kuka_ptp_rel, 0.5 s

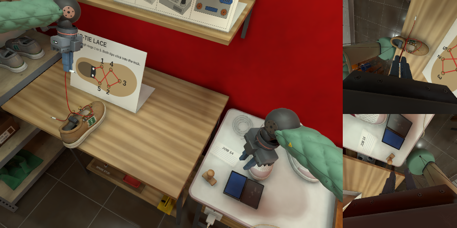R joints 106 81 -114 122 -78 78 102, 570 -431 196, -11 24 -97, -90 -44 0, 24. L joints 107 46 -107 97 115 -104 131, 738 270 320, -40 10 -91, 90 -14 -42, 6. Torso joints 665. Base. Camera 152 -287 928, 60 16 -79, 24 -97 -1

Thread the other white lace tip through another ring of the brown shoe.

R: PTP_REL {A1 0.07, A2 0.02, A3 0.04, A4 0.07, A5 0.02, A6 0.07, A7 0.06}
L: PTP_REL {A1 5.72, A2 -5.15, A3 -0.61, A4 1.16, A5 7.29, A6 0.22, A7 5.63}
L: GRIP(6.1)
